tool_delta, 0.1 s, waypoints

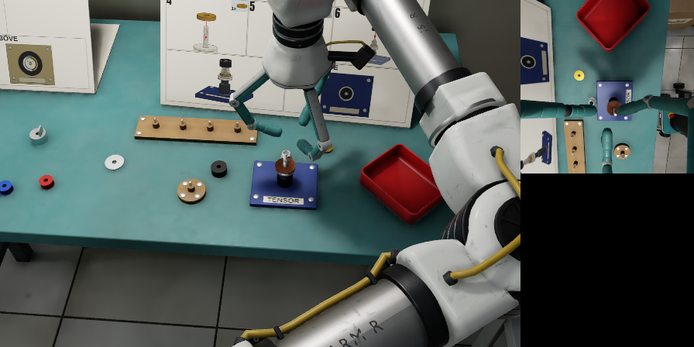R 41 663 577, 1 100 1, -57 1 -82, 33, tips 0 -23 167, 20 12 167, -20 11 167. Base. Camera 1622, -1 78 62, 100 1 0

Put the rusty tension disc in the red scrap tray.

R497518525499500500499t500500500i500500500m500500500 B500500500
